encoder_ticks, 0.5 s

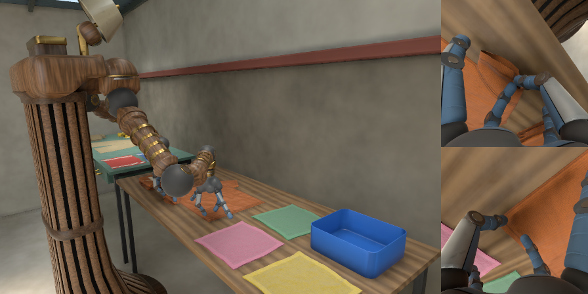R joints 94 60 -117 131 50 -92 42, 413 -359 42, 0 0 -100, 100 2 0, 45, tips 0 -32 179, 146 0 158, 0 32 179, -146 0 158. L joints 28 63 -115 127 54 -89 100, 368 -13 47, 0 0 -100, -100 9 0, 0, tips 0 11 176, 115 0 177, 0 -7 173, -116 0 177. Torso joints 380. Base. Camera -379 -1419 649, 62 75 -22, 77 -64 -4
3119,2729,717,3537,2621,1004,2528,45,0,-32,179,146,0,158,0,32,179,-146,0,158,2371,2770,744,3498,2666,1041,3188,0,0,11,176,115,0,177,0,-7,173,-116,0,177,380,0,0,2048

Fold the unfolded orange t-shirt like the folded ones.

3119,2726,720,3531,2623,1004,2598,45,0,-33,179,146,0,157,0,32,179,-146,0,158,2371,2770,743,3497,2665,1041,3187,0,0,-3,167,116,0,177,0,10,161,-116,0,177,381,0,0,2048
